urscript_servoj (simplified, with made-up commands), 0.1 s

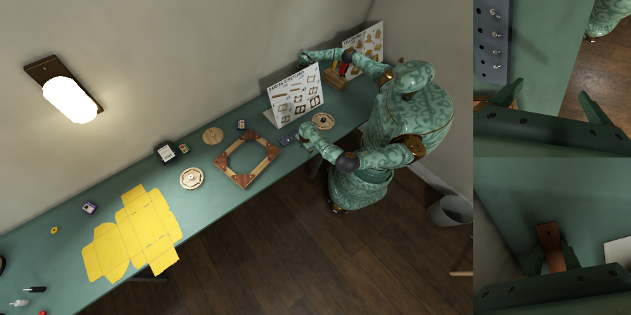R joints 99 57 -107 46 -103 88 104, 561 -578 794, -1 0 -100, -61 80 0, 35. L joints 115 28 -112 93 -105 86 -100, 542 131 855, -1 -1 -100, -68 73 0, 108. Torso joints 222. Base. Camera 707 885 1999, 17 -49 -86, -98 -18 -9
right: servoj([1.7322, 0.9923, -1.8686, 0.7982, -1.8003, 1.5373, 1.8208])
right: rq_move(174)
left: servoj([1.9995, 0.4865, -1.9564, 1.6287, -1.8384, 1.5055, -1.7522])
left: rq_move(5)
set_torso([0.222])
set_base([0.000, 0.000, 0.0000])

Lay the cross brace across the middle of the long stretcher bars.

right: servoj([1.7466, 0.9972, -1.8722, 0.8073, -1.8076, 1.5492, 1.8205])
right: rq_move(196)
left: servoj([2.0067, 0.5046, -1.9584, 1.6512, -1.8408, 1.5063, -1.7488])
set_base([0.000, 0.000, 0.0002])
